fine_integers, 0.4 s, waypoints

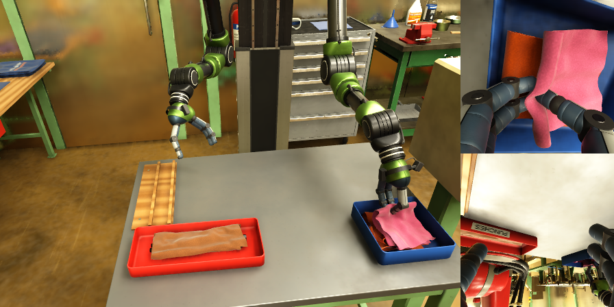R 454 -243 996, 48 41 -78, -70 72 -4, 112, tips 0 -65 145, 12 64 147, -12 64 146. L 655 313 908, 14 11 -99, 96 23 16, 0, tips 0 6 142, 12 -8 145, -12 -7 145. Base. Camera 1372 -87 1560, -84 -5 -54, -3 100 -4
45404,-24333,99563,-9498,22901,2801,11184,0,-6521,14543,1152,6380,14671,-1151,6366,14641,65466,31327,90767,19000,24345,2599,0,0,617,14179,1151,-808,14471,-1152,-710,14498,0,0,0

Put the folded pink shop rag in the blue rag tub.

45388,-24325,99568,-9499,22903,2801,11203,0,-6527,14537,1152,6371,14669,-1151,6354,14640,64952,31301,90447,19154,24700,2031,0,0,-821,13444,1151,486,13869,-1151,547,13929,17,-7,0
